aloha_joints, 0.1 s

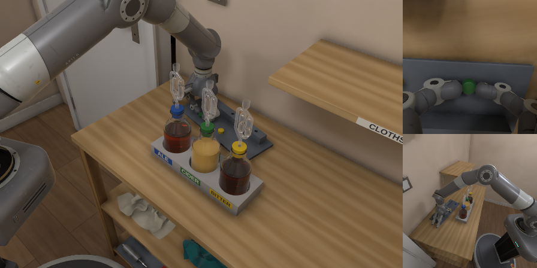R joints 35 59 13 74 -31 57 -87, 655 -298 13, -1 0 -100, 58 82 0, 17, tips 0 -23 157, 30 119 162, 0 18 159, -30 115 165. Torso joints 769. Base. Camera -238 -528 754, 72 18 -67, 27 -96 3
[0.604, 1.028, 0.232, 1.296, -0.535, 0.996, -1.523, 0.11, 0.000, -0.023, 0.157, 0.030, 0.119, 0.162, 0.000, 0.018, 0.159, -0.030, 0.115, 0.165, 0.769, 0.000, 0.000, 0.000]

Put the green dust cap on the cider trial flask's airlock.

[0.608, 0.986, 0.233, 1.321, -0.531, 1.005, -1.520, 0.01, 0.000, -0.019, 0.157, 0.030, 0.111, 0.168, 0.000, 0.013, 0.158, -0.030, 0.111, 0.168, 0.769, 0.000, 0.000, 0.000]
